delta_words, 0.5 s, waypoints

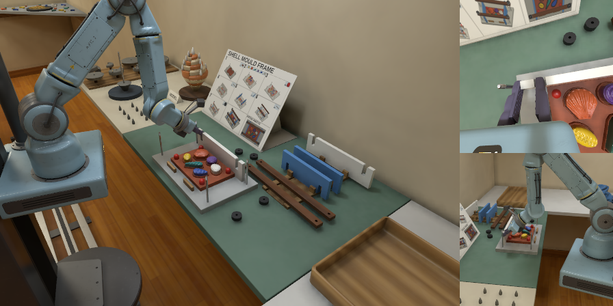R -105 570 1011, 61 67 43, 57 0 -82, 21. Base. Camera 657, 0 55 84, 100 0 0

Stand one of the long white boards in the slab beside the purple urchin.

R right 0 tipaway 0 open 15 B500500500
